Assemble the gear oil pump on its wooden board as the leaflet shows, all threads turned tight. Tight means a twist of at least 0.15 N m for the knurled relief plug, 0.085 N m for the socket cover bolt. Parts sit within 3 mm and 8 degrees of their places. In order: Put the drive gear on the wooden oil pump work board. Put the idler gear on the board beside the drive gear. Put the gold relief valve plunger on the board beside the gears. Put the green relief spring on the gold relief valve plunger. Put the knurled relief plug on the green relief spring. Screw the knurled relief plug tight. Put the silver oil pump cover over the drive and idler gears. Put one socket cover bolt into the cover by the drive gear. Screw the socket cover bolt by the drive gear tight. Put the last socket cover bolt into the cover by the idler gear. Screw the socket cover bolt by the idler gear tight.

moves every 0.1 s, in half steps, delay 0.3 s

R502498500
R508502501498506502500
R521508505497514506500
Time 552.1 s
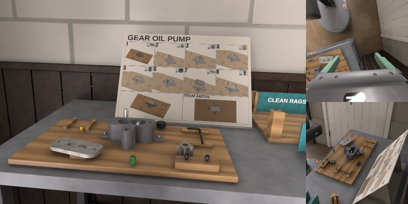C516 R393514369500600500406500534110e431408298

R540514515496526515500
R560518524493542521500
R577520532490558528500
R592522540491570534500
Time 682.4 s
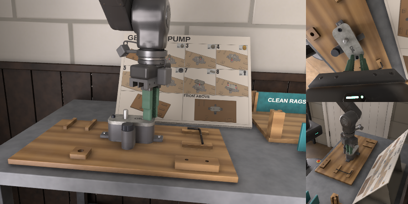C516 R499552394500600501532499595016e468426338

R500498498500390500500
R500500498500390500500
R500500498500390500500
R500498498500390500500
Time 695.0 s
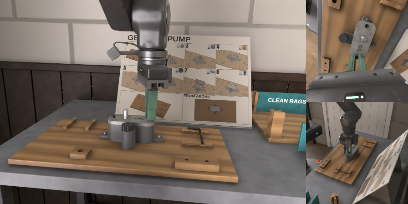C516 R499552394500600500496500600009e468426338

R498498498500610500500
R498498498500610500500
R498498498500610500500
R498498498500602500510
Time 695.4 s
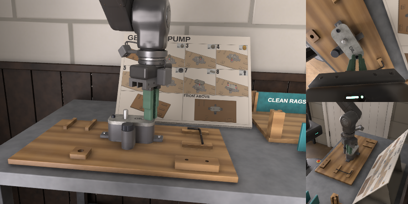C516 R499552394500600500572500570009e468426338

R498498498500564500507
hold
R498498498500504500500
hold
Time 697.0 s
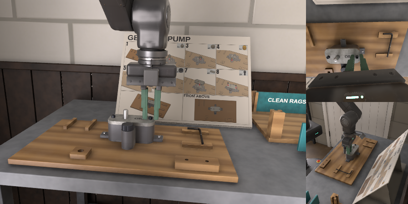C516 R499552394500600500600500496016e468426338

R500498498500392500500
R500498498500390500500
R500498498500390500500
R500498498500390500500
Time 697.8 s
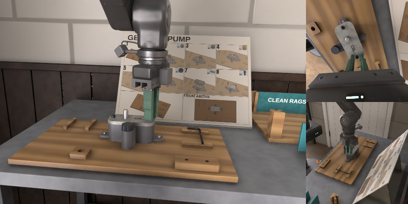C516 R499552394500600500522500598016e468426338

R500498498502390500500
R498498498502390500500
R498498498500390500500
R500500498500390498500
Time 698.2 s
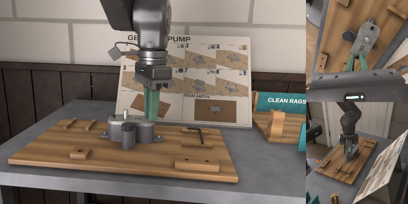C516 R499552394500600500442499582016e468426337

R500500498500390498500
R500498498500390500500
R500498498500390500500
R500498498500390500500
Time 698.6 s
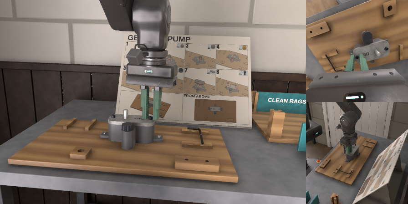C516 R499552394500600500401500512016e468426338

R500498498500390500500
R500500500502390500500
R500500500502390500500
R500498498500390500500
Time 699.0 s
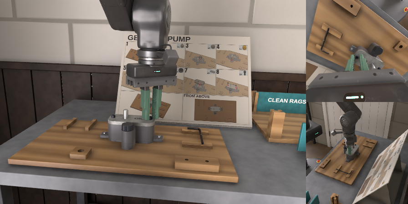C516 R499552394500600500425500434016e468426338

R500498498500390498500
R500498498502390500500
R500498498502390500500
R500498498500390500500
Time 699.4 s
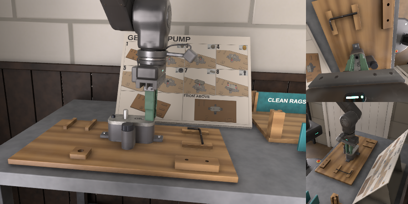C516 R499552394500600500499500400016e468426338

R498500498500390500500
R500500498500398500500
R500498498502436500500
R500498498502478500500
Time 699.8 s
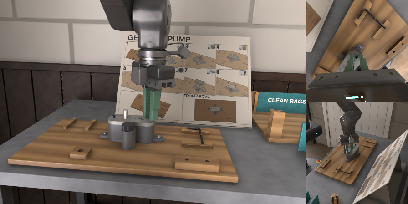C516 R499552394499600500573500432016e468426338

R500498498
R500498498500500500484
hold
hold
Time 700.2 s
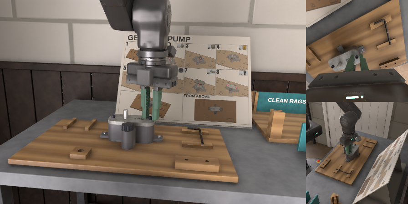C516 R499552394500600501590501456016e468426337

hold
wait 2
R500500498500508500500
R500500498500546500500
R500500498498588500500
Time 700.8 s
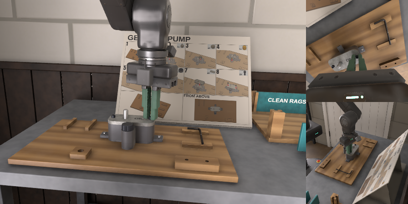C516 R499552394499600501590501456009e468426337

R500500498498606500500
R500500498500610500500
R500500498500610500500
R500500498500610500500
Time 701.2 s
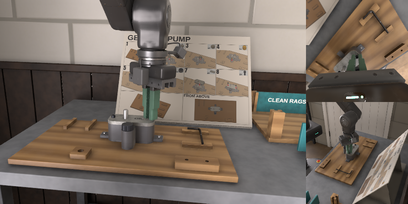C516 R499552394499600500553500415009e468426338

R502498498500610500500
R502498498498610500500
R502498498498610500500
R500498498500610500500
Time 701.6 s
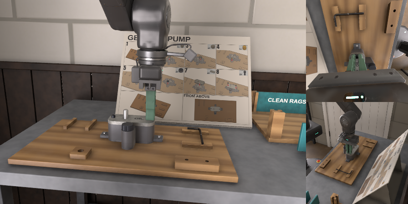C516 R499552394500600501472501404009e468426337

R500498498500610500500
R500498498500610500500
R499498496500610500500
R499498496500610500500
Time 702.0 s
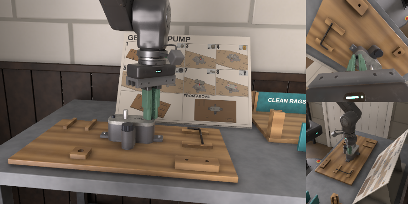C516 R499552394500600500410500456009e468426338

R499498496500610500500
R499498496500610502500
R499498496500610502500
R499498496498610502500
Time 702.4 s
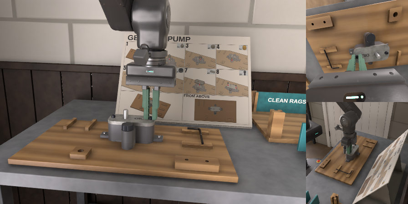C516 R499552394500600501407500537009e468426338

R499498496498610500500
R500498498500610500500
R500498498500610500500
R500498498500610500500
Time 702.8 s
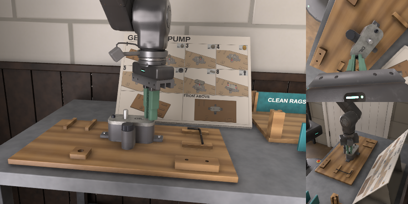C516 R499552394500600500465500594009e468426338

R500498498500610500500
R500498498500610500500
R500498498500612502500
R500498498500612502500
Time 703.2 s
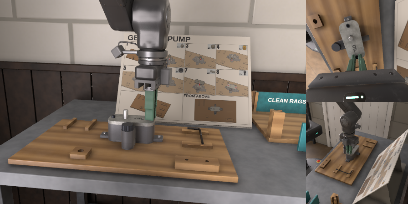C516 R499552394500600500546500589009e468426338

R500498498500610500500
R500498498500602500510
R500498498500564500507
hold
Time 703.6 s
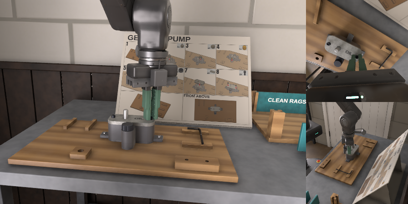C516 R499552394499600500597500524009e468426338

hold
hold
hold
hold
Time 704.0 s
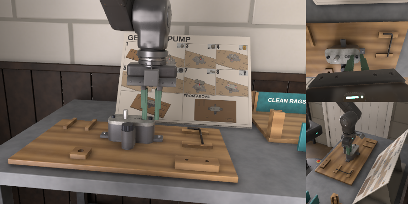C516 R499552394499600500600501496016e468426338

hold
R500498498500454500500
R500498498500408500500
R500498498500392500500
R500498498500390500500
R500500498502390500500
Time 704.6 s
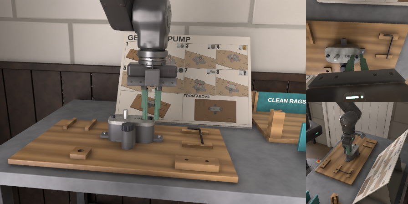C516 R499552394499600500598501520016e468426338

R500500498502390500500
R500498498500390500500
R500498498500390500500
R500498500500390500500
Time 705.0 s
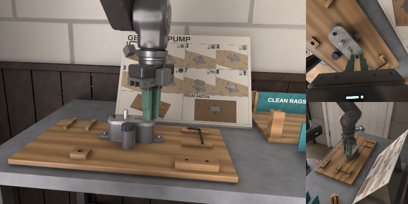C516 R499552394499600500551500586016e468426338

R500498498502390500500
R498498498502390500500
R500498498500390498500
R500500498500390498500
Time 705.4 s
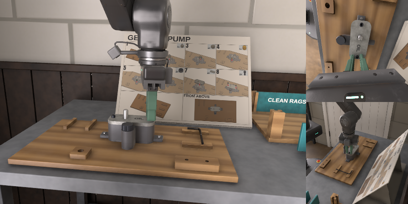C516 R499552394499600500470500595016e468426338

R500500498500390500500
R500498498500390500500
R500498498500390500500
R500498498500390500500
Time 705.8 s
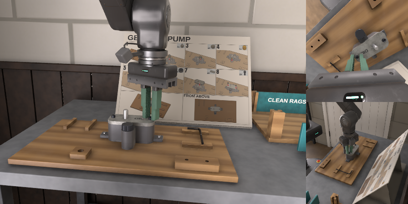C516 R499552394500600500409500542016e468426338

R500500498500390500500
R500500498502390500500
R500498500502390500500
R500498498500390500500
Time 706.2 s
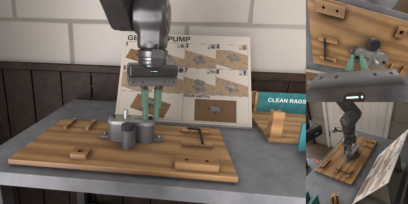C516 R499552394500600500408500461016e468426338

R498498498500390498500
R500498498502390498500
R500498498500390500500
R500500498500390500500
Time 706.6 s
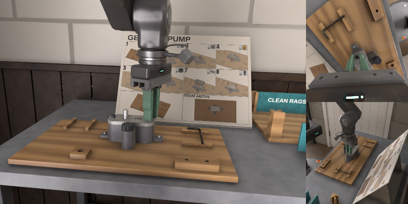C516 R499552394499600500468500405016e468426338

R500500498500390500500
R500498498500390500500
R500498498500398500500
R500498498502436500500
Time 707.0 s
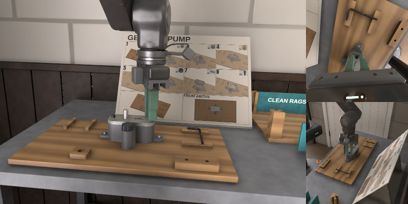C516 R499552394500600500549500413016e468426338

hold
R500498498500496500500
R500500498500500500484
hold
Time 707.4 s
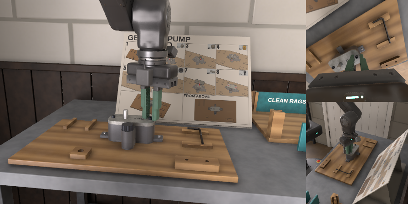C516 R499552394500600501589500455016e468426337

hold
hold
R500498498500508500500
R500498498500546500500
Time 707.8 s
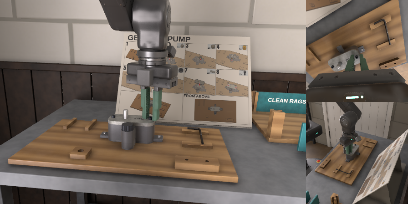C516 R499552394500600501590500456009e468426338

R500498498500588500500
R500498498500606500500
R500498498500610500500
R500498498500610500500
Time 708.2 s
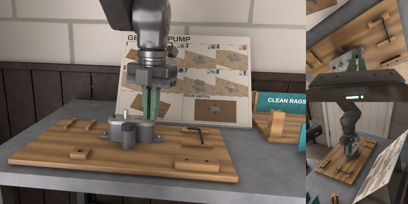C516 R499552394500600501576501435008e468426337

R500498498500610502500
R500498498500610502500
R502498498498610500500
R502498498498610500500
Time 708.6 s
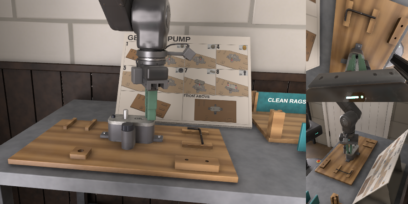C516 R499552394500600501504501400008e468426337

R500498498500610500500
R500498498500610500500
R500498498500610500500
R499498496500610500500
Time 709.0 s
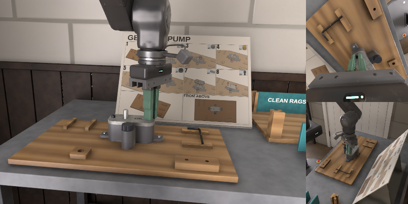C516 R499552394500600500428500431008e468426338

R499498496500610500500
R499498496500610502500
R499498496500610502500
R499498496498610500500
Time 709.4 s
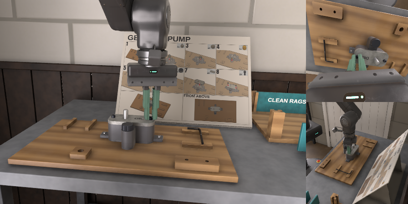C516 R499552394500600500400500507008e468426338

R499498496498610500500
R499498496500610500500
R500498498500610500500
R500498498500610502500
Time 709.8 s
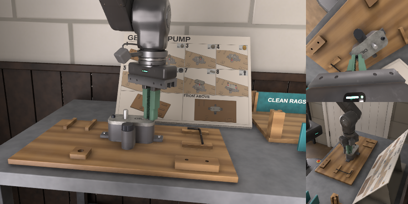C516 R499552394500600500438500579008e468426338

R500498498500610502500
R500496498500612500500
R500496498500612500500
R500496498500610500500
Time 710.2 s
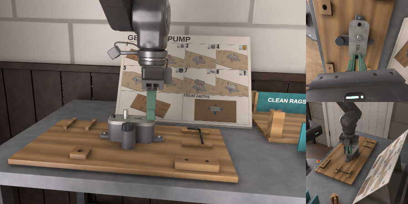C516 R499552394499600500517500599008e468426338

R500496498500610500500
R500496498500610500500
R500496498500604500510
R500496500500566500507
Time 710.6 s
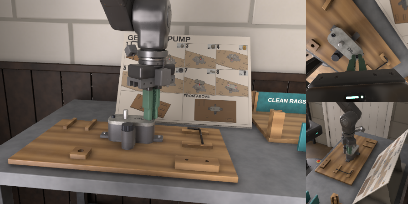C516 R499552394500600500585500553008e468426337

hold
hold
R500500498500500500500
hold
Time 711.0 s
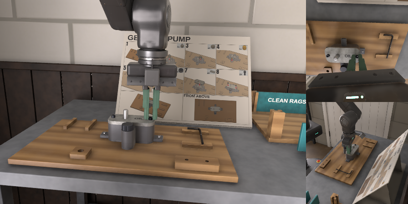C516 R499552394500600500600500496018e468426337

hold
hold
hold
hold
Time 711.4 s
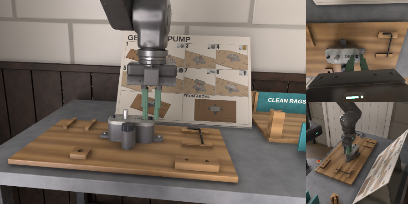C516 R499552394500600500600500496016e468426338

R500484498
R497466494502500500500
R494444485510494499500
R490426469522488499524
R481422448539478503500
R473430433551470505500
R474446429551470507500
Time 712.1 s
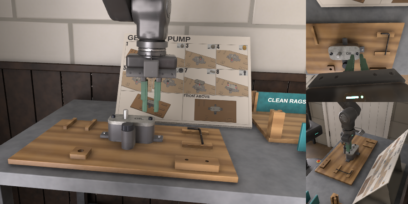C516 R498543392500600506600500499016e466418326

R477462435548472510500
R478476444542476510500
R481484452536478509500
R485492466527484508500
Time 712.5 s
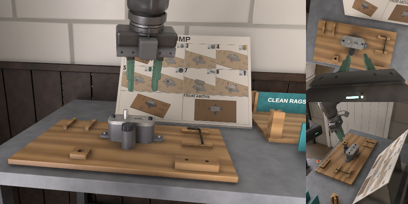C516 R493529378491591540598501520040e462407299

R489498481517490506500
R493502491508494503500
hold
hold
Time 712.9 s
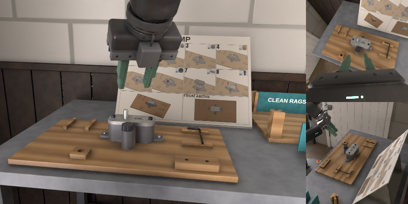C516 R490526369479578559594500533040e464406292

R500500500
hold
hold
R500500500
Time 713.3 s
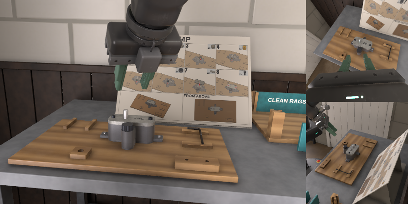C516 R489527368478576561594500535040e464406292

hold
hold
hold
hold
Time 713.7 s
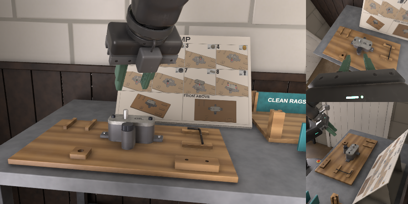C516 R489527368478576560594500535040e464406292

hold
hold
hold
hold
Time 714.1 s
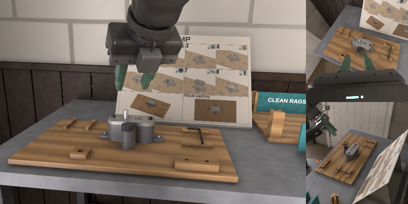C516 R489527368478576560594500535040e464406292

done
